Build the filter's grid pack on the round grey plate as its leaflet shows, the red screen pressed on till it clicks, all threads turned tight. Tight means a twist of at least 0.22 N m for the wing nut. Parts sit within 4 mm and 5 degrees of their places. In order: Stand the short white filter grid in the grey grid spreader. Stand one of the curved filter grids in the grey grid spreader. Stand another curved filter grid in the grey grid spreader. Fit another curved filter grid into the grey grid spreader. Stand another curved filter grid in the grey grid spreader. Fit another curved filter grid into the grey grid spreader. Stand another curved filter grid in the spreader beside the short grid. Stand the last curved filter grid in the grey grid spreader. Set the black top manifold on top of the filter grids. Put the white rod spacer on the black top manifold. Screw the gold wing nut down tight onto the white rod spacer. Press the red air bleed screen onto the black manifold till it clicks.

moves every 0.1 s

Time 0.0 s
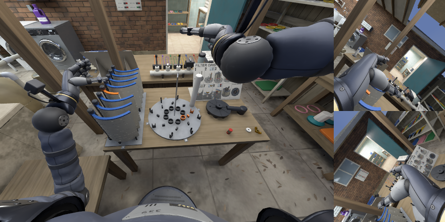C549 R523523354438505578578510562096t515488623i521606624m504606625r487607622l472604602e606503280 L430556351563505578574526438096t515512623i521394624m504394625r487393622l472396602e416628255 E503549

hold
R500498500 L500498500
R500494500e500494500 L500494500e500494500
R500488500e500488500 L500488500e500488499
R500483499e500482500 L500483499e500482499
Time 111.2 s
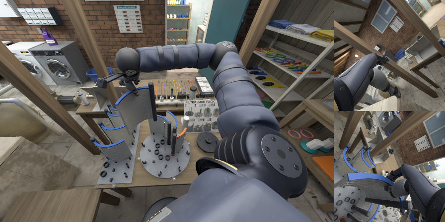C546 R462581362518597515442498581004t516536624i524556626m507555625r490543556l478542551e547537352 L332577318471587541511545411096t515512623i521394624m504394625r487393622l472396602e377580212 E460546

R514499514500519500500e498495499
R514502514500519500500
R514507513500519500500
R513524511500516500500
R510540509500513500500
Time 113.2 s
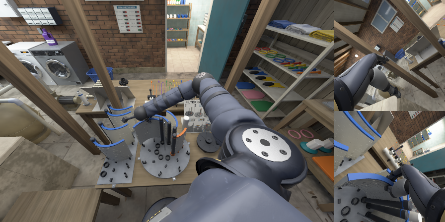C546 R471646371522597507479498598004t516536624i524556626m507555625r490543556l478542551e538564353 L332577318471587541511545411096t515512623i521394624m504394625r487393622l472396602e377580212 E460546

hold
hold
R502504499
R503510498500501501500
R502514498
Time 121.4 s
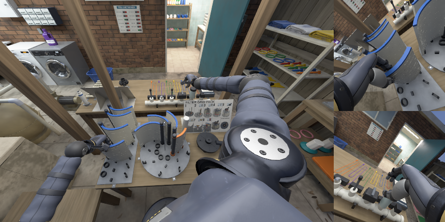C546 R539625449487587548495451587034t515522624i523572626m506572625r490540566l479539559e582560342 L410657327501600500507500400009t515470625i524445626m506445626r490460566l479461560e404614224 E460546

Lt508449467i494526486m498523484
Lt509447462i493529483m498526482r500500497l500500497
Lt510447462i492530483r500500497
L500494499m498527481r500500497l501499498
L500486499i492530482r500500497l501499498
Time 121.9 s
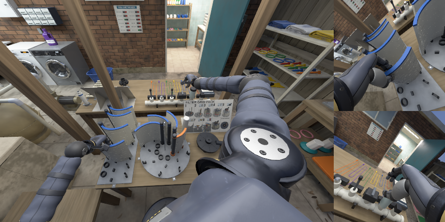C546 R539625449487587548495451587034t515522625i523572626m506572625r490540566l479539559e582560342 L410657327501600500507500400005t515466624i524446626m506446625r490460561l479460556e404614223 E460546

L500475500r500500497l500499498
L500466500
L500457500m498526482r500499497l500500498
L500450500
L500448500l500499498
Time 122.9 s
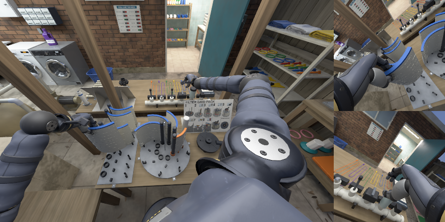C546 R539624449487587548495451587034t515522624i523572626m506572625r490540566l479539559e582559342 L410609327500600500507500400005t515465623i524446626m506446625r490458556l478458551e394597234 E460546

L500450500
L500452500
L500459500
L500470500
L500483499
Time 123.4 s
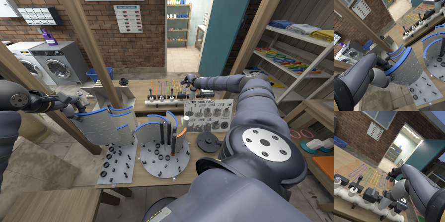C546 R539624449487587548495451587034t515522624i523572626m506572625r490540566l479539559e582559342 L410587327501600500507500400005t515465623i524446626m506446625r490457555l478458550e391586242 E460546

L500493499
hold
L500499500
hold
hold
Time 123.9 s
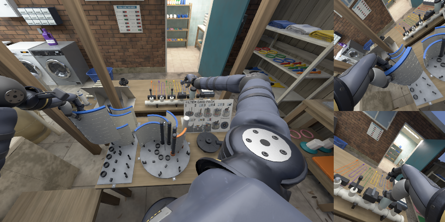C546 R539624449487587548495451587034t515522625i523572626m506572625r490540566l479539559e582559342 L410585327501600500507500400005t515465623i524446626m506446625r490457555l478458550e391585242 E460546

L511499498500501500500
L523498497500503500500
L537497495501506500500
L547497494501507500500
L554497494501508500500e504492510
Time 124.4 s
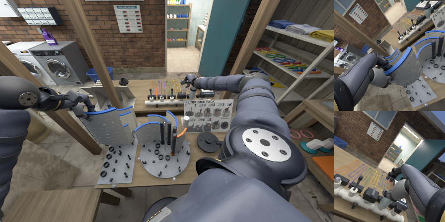C546 R539624449487587548495451587034t515522624i523572626m506572625r490540566l479539559e582559342 L424585326501600501500501400005t515465623i524446626m506446625r490457555l478458550e395586246 E460546

L556496494501508500500e496479509
L554496493501508500500e495473510
L554497492501509500500e499472513
L555496493501509499500e508479518
L556496493501508499500e517490522
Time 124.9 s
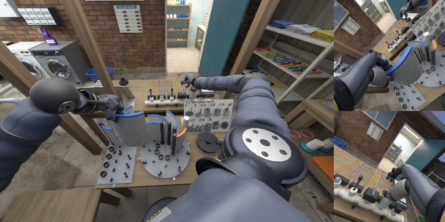C546 R539624449487587548495451587034t515522624i523572626m506572625r490540566l479539559e582559342 L454583322501600502484502401005t515465623i524446626m506446625r490457555l478458550e395575253 E460546

L556496493501508499500
L555496494501509500500
L555497493501509500500
L555497493501508499500e524480523
L554501493501508499500e516466519
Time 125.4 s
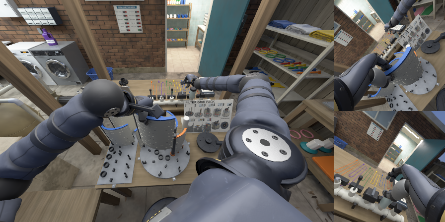C546 R539624449487587548495451587034t515522624i523572626m506572625r490540566l479539559e582559342 L484582319502600504469504405005t515465623i524446626m506446625r490457555l478458550e408570266 E460546

L551508493501508500500e514462516
L540524495501506500500e512471511
L527540497501504499500e506479505
L512550499e499494500
L501554499500501499500e497516497
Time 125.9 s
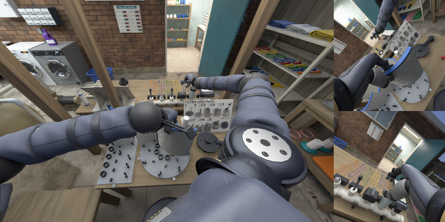C546 R539624449487587548495451587034t515522624i523572626m506572625r490540566l479539559e581559342 L503598317502600505459505409005t515465623i524446626m506446625r490457555l478458550e413556271 E460546

L497556499e498539494
L498555500e501558489
L499555500e505569483
L500555500e509570477
L500553499e512565472
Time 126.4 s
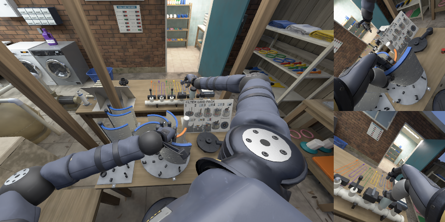C546 R539624449487587548495451587034t515522625i523572626m506572625r490540566l479539559e582559342 L503628317503600504459505409005t515465623i524446626m506446625r490457555l478458550e415586264 E460546

L499549499e514558469
L499539499e513543474
L499527499e508524484
L500513500
hold
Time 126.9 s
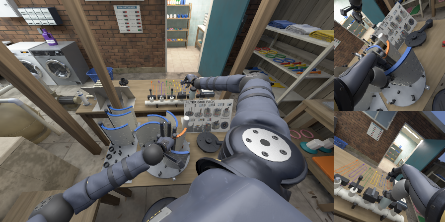C546 R539624449487587548495451587034t515522625i523572626m506572625r490540566l479539559e582559342 L502647317503600504459505409005t515465623i524446626m506446625r490457555l478458550e421606253 E460546

L500499500
hold
hold
hold
hold
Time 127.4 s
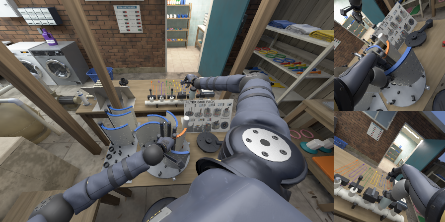C546 R539624449487587548495451587034t515522624i523572626m506572625r490540566l479539559e582559342 L502647317503600504459505409005t515465623i524446626m506446625r490457555l478458550e421606253 E460546

Li492531481
hold
hold
L500504499501500500500
L500510498502500500500
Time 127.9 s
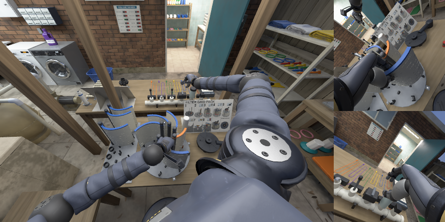C546 R539624449487587548495451587034t515522625i523572626m506572625r490540566l479539559e582559342 L502647317503600505459505409005t515465623i524446626m506446625r490457555l478458550e421606253 E460546

L500515499e504513489
L500516499e508517487
L499515499e506513489
L499513499
L500508500
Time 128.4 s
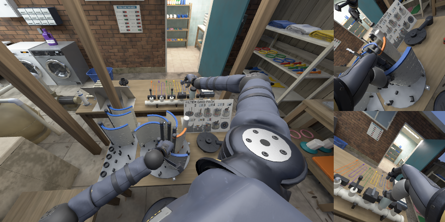C546 R539624449487587548495451587034t515522624i523572626m506572625r490540566l479539559e582559342 L502656317503600506459506409005t515465623i524446626m506446625r490457555l478458550e423612248 E460546

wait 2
Lt507456475i494524487m498521486
Lt502484495i498509497m500508496
L500500500t500501500i500499500m500499500
Lt500502500i499498500m499498500
Lt500503499i500497499m499497499
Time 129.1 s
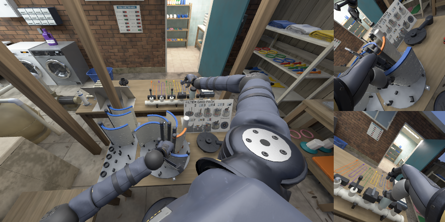C546 R539624449487587548495451587034t515522625i523572626m506572625r490540566l479539559e582559342 L502656317503600506459506409010t515468624i524443626m506443625r490457555l478458550e423612248 E460546

Lt500503499i500496499m499497499
Lt500510500i500487500m500488500r500502504l500502504
Li500486500m500487501r500501503l500501503
Lt500506501i500490500r500502506l501502506
Ll501501503
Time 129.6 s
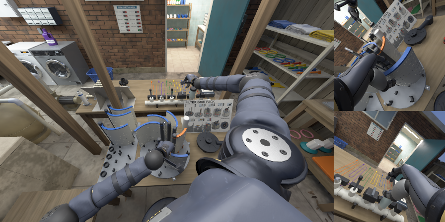C546 R539624449487587548495451587034t515522624i523572626m506572625r490540566l479539559e582559342 L502656317503600506459507409034t515478624i524429625m506429625r490459561l479460555e423612248 E460546

L500497500l500500502
L500488499r500500502l500500502
L498476500r500500502
L494464502501499501500r500500502
L486461505504497502500r500500502l500500502
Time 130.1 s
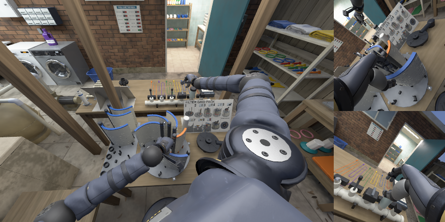C546 R539624449487587548495451587034t515522625i523572626m506572625r490540566l479539559e582559342 L501644318502600508460508409034t515478624i524428625m506429625r490459564l478461558e422610250 E460546

L471473511508496503500r500500502
L456488516512494505500e474492490
L450495518513493506500
L449498519512493506500l501500500
L450498519510493506500
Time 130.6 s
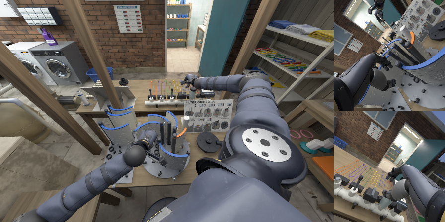C546 R539624449487587548495451587034t515522624i523572626m506572625r490540566l479539559e582559342 L477639327490596527469523408034t515478624i524428625m506429625r490459566l479461560e410606245 E460546

L451498520508493506500e481494488
L452498520506493507500e483491492
L451499521505493507500e485490495
L450499521502493507500
L450498521500493506500
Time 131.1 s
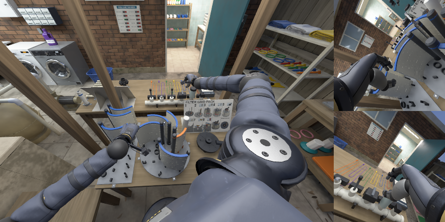C546 R539624449487587548495451587034t515522625i523572626m506572625r490540566l479539559e582559342 L449637339475591532478527406034t515478624i524428625m506429625r490459566l479461559e401601241 E460546

L451497521498494507500
L451497521496494507500
L451497522494493507500e494478513
L451498522492493506500
L451498523490493506500
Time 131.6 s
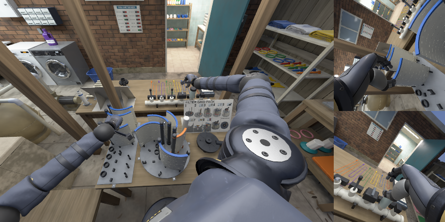C546 R539624449487587548495451587034t515522624i523572626m506572625r490540566l479539559e582559342 L425636349462590521486517402034t515478624i524428625m506429625r490459566l479461559e398592246 E460546

L453502522489493506500
L459512519490494506500
L469521514492496504500
L483525508496498502500
L494521502499499501500
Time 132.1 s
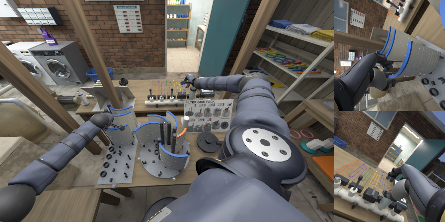C546 R539624449487587548495451587034t515522624i523572626m506572625r490540566l479539559e582559342 L405645357454589502495500400034t515478624i524428625m506429625r490459566l479461559e404587255 E460546

L500512499
hold
L500500500
hold
hold
L501507500t500499500i500501500m501502500
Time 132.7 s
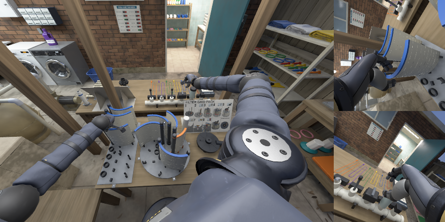C546 R539624449487587548495451587034t515522624i523572626m506572625r490540566l479539559e582559342 L405647357453588503495500400034t515478624i524428625m506429625r490459566l479461559e405588255 E460546

L501514500500500501500t500496500i500504500m501505500
L501517500t500496500m500505500
L500516500t500496500i500505500m500506500e505503502
L500514500t500496500i500505500m500506500
L500511500i500505500m500506500
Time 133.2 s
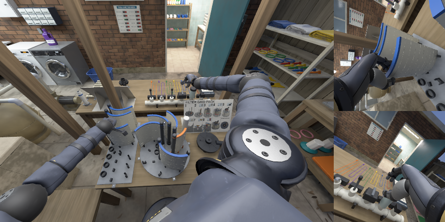C546 R539624449487587548495451587034t515522625i523572626m506572625r490540566l479539559e582559342 L405655357453588502495500400021t515472624i524435625m507438626r490459566l479461559e408591256 E460546

L500507500t500496500i500505500m500506500
L500503500t500496500i500505500m500506500
Lt500496500i500505500m500506500
L500501499t500496500i500505500m500506499
Lt500501500i500505500m500501499
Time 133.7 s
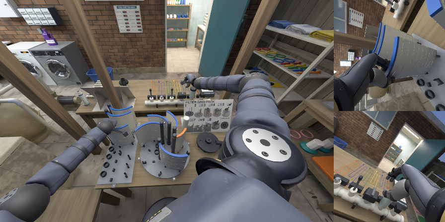C546 R539624449487587548495451587034t515522624i523572626m506572625r490540566l479539559e582559342 L405657357453588503495500400011t515469625i524443625m507444626r490459566l479461559e409592257 E460546

Li500505500
Li500505500
Lt501488497i499505498m499506498
L500497500t504464485i496514493m498516492r500500498l500500498
L500491500t508449468i494524486m498525484r500500497
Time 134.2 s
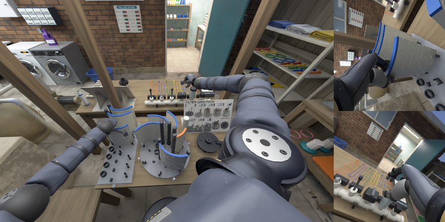C546 R539624449487587548495451587034t515522624i523572626m506572625r490540566l479539559e582559342 L405656357453588502495500400006t513467624i523447625m502445625r490459565l479461558e409592256 E460546

L500481500t510446461i493527483m500528480l501500497
L500470500i494528483m502528480r500500497
L500461500t510448463r500500497l501500498
L500453499m498529480l500500498
L501448500r500500497l500500498e486476501
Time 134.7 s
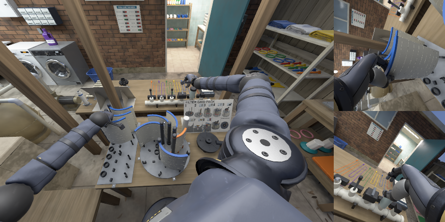C546 R539624449487587548495451587034t515522625i523572626m506572625r490540566l479539559e582559342 L405637357453588503495500400005t515465623i524446625m506445625r490460561l479461555e403586256 E460546

L501447500e487474501
L500448500i493529482r500499497l500499498e489474501
L500448500
L500448499
L501448499m497529479r499499498l500499498
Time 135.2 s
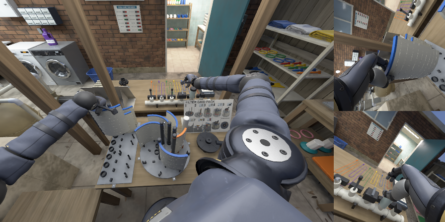C546 R539624449487587548495451587034t515522625i523572626m506572625r490540566l479539559e582559342 L405610357453588503495500400005t515465623i524446625m506445625r491459557l479460553e398572257 E460546

L500448500
L501450500
L501455500e499475503
L501465499e500480503
L500476499e500487501
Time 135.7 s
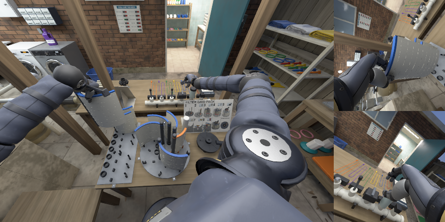C546 R539624449487587548495451587034t515522624i523572626m506572625r490540566l479539559e582559342 L406587357453588503495500400005t515465623i524446625m507445625r490458556l478459551e397560259 E460546

L500488499e500494500
Le500497500
hold
L500500500
Lt508449464m497530478r500499500
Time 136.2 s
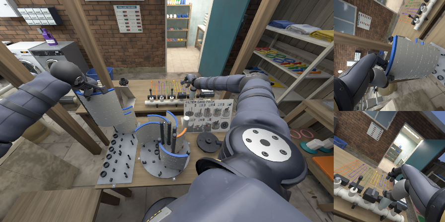C546 R539624449487587548495451587034t515522624i523572626m506572625r490540566l479539559e582559342 L406585357453588502495500400005t515465623i524446625m507445625r490458556l478459551e397558259 E460546

hold
hold
hold
hold
hold
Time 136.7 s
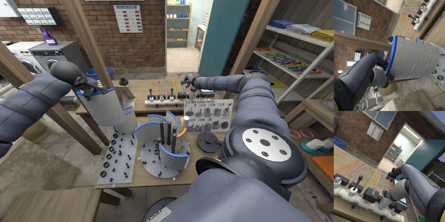C546 R539624449487587548495451587034t515522625i523572626m506572625r490540566l479539559e582559342 L406585357453588502495500400005t515465623i524446625m506445625r490457556l478459551e397558259 E460546

hold
L507499496500504500500
L514498492501508500500
L522497488501512500500
L527497485501515500500
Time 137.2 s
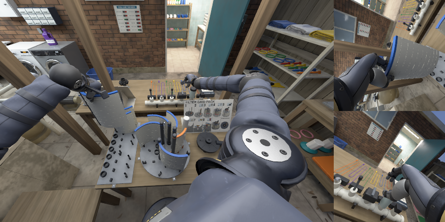C546 R539624449487587548495451587034t515522625i523572626m506572625r490540566l479539559e582559342 L413585354453588510481501402005t515465623i523446625m506445625r490457556l478459551e395560257 E460546

L531497483501517500500
L533497483501518499500
L533497483500519499500
L533497483500519500500e493500492
L532497483501518500500
